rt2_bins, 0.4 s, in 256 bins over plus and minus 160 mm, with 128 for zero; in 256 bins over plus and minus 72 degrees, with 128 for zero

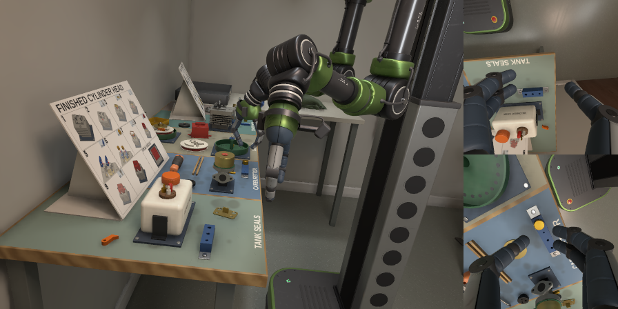R 414 -13 87, -7 3 -100, -93 35 7, 32, tips 0 -25 145, 12 25 146, -12 25 146. L 371 503 176, 0 0 -100, 17 98 0, 68, tips 0 43 145, 12 -42 147, -12 -42 147. Base. Camera 443 1056 426, 2 -94 -34, -99 -5 9

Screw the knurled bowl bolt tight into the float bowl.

0 128 128 126 128 128 128 189 128 128 128 128 127 127 128 127 127 128 128 128 128 128 128 116 128 128 128 128 128 128 128 128 128 128 128 128
